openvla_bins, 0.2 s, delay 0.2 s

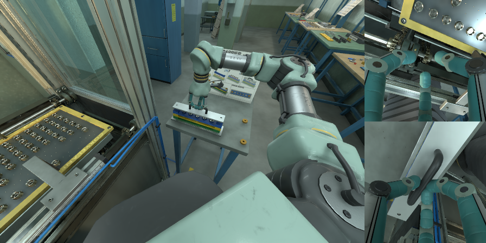R 80 -75 608, 3 65 76, -43 69 -58, 6, tips 0 -16 146, 6 6 143, -5 6 143. L -566 209 223, 0 68 73, -47 -65 60, 32, tips 0 24 147, 21 -12 147, -20 -12 147. Base. Head -27 47. Camera 532, 0 -68 -73

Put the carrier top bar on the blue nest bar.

127 130 130 128 128 128 0 128 128 128 128 128 128 128 128 128 128 128 128 128 128 128 56 128 128 128 128 128 128 128 128 128 128 128 128 128 128
